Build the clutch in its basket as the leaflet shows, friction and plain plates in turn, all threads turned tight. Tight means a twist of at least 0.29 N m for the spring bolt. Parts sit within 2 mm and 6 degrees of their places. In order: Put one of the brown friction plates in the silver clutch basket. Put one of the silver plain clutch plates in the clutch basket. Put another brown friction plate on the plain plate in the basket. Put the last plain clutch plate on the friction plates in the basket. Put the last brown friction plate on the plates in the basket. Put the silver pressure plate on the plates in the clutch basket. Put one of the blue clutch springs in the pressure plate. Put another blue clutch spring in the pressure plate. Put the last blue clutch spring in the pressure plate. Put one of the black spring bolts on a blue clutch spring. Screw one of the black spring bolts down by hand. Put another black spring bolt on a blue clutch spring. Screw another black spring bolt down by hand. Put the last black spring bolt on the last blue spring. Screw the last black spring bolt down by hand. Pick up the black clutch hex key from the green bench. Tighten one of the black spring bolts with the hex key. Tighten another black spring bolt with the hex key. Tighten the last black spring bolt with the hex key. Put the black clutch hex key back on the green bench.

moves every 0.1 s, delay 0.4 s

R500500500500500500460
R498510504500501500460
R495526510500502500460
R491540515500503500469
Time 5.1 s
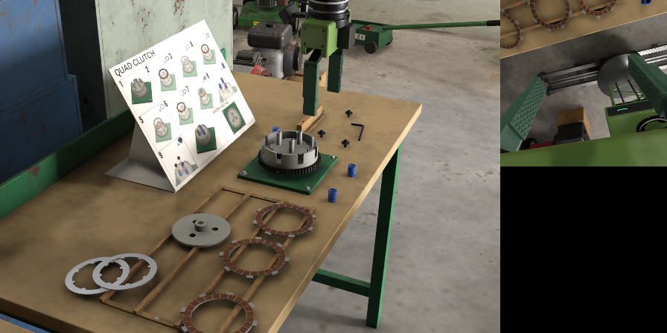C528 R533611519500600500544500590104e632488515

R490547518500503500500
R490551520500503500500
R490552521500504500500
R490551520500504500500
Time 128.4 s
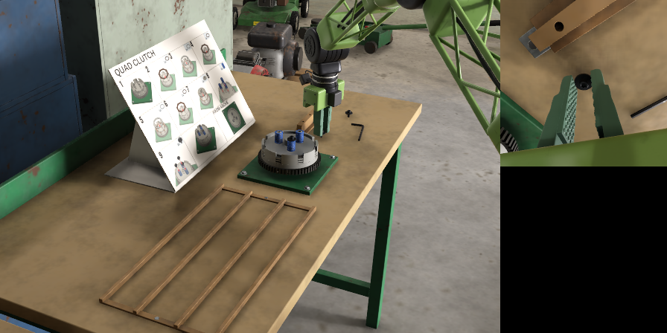C528 R548690647500600500568500574019e583563556

R481464473
R477467467
R474473464
R472478462
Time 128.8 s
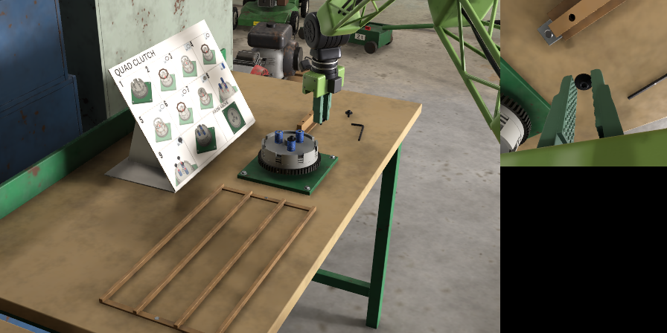C528 R546678644500600500568500574019e584558553

R471488460
R471496458
R472502461500499500500
R475502465
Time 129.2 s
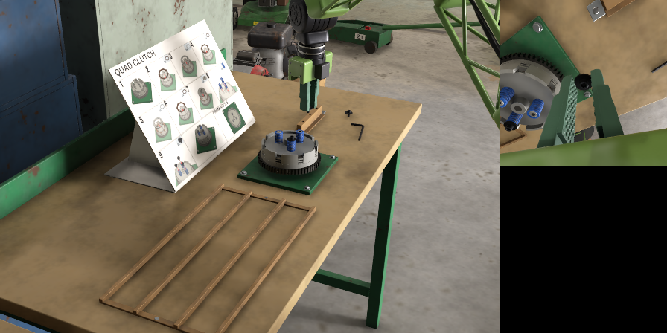C528 R536665630500600500567500574019e580545541

R481502473
R486501481
R493501490
hold
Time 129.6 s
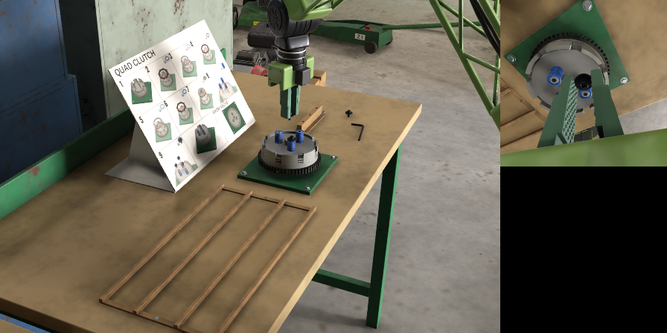C528 R522664611500600501566500575019e572537528

hold
hold
R500504500
R500509500
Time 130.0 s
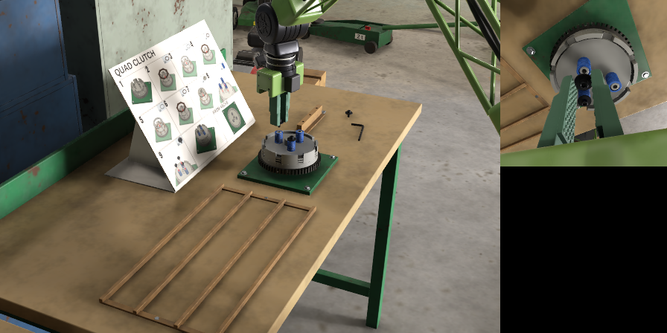C528 R518664606500600500566500575019e569535525

R500510500
R500508500
R500506500
R500506500
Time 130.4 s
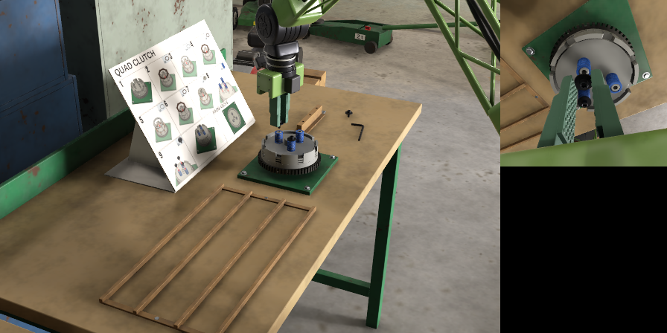C528 R519665606500600500566500575019e569536526

hold
hold
R500501500500517500500
R500501500500534500500
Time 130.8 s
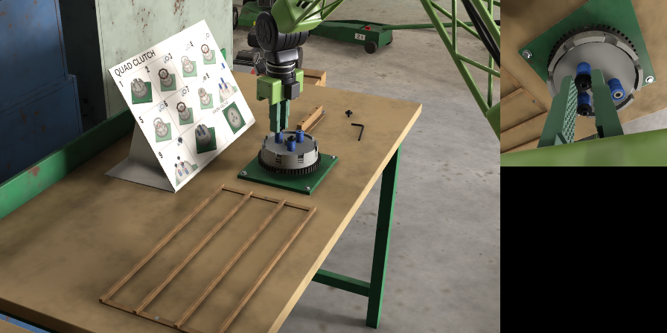C528 R519669607500600500566500575019e568538527

R500500500500541500500
R500500500500542500500
R500500499500540500510
R500500499500527500505
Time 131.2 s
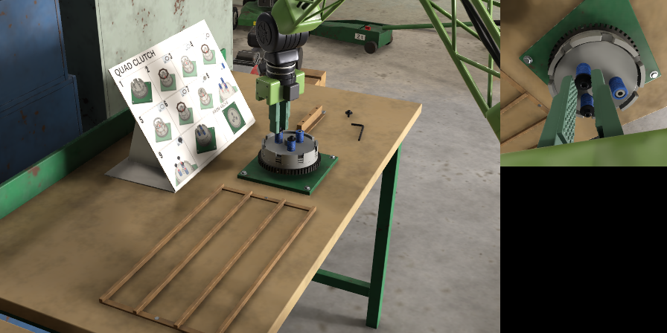C528 R519669607500600500582500557019e568538527

R500499499500511500500
hold
R500500501
R498500506500499500500
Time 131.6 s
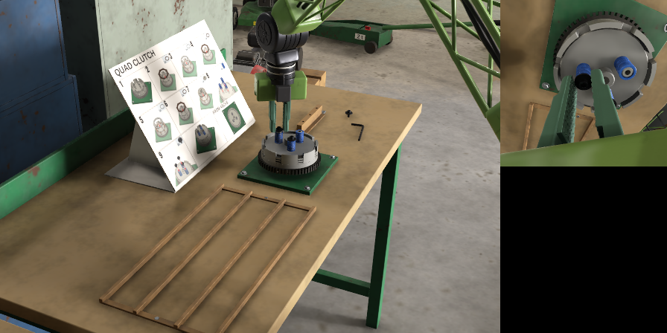C528 R519669606500600500600500507025e568537527

R495500510500497500500
R497501498500496500500
R500501482500496500500
R504500480500496500500
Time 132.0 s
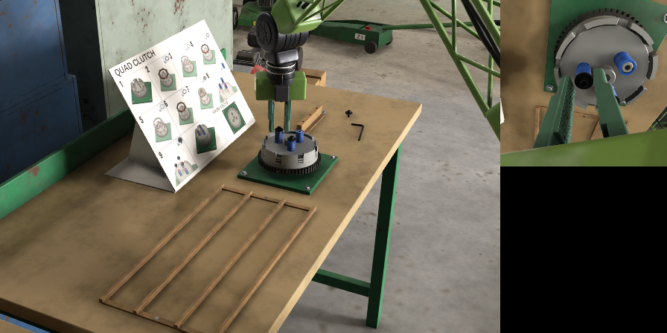C528 R518669607500600500600500505024e568537527

R507500492500496500500
R505500510500496501500
R499500523499495501500
R494501520499496500500
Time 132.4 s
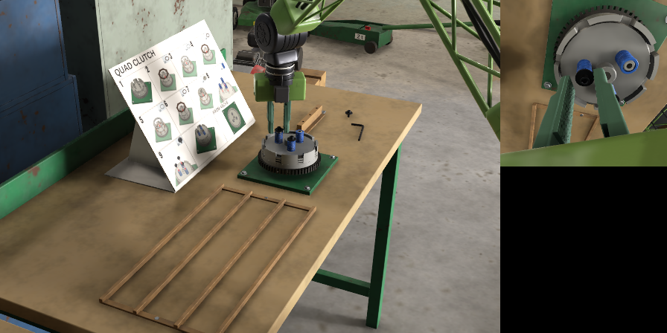C528 R519669603500600500599500511024e568536525

R492501507500496499500
R495500489501496500500
R502500478500496500500
R507500480500496500500
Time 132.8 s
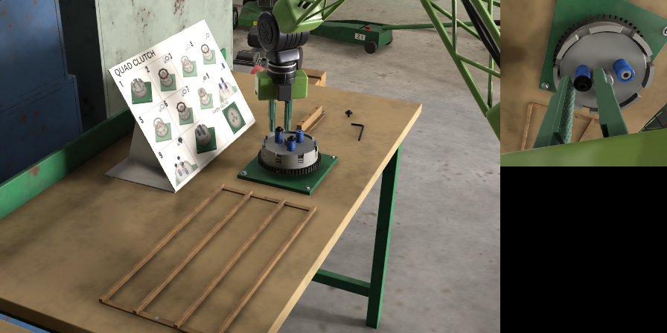C528 R519669609499600500599501517024e569538528

R508500493500496500500
R504500510500496500500
R497500522500496500500
R491501520500496500500
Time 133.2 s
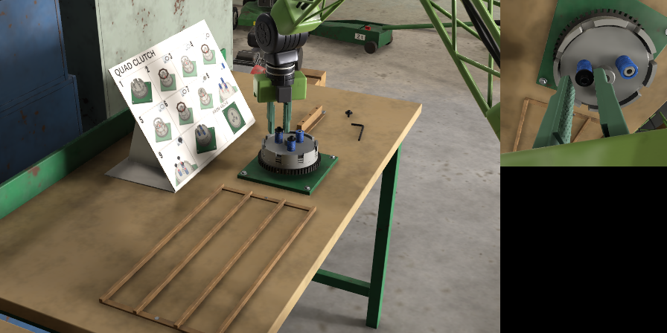C528 R519669603500600500597500523024e568536526

R491501507500496500500
R497501489500496500500
R505500478500496500500
R509500480500496500500
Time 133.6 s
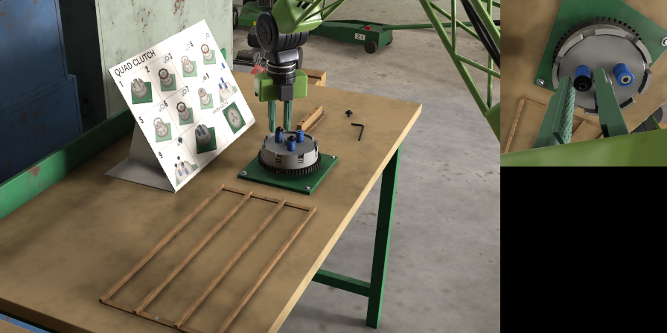C528 R518669609500600500596500529024e569538528

R509500493500496500500
R502500511500496500500
R494500522500496500500
R489501519500496500500
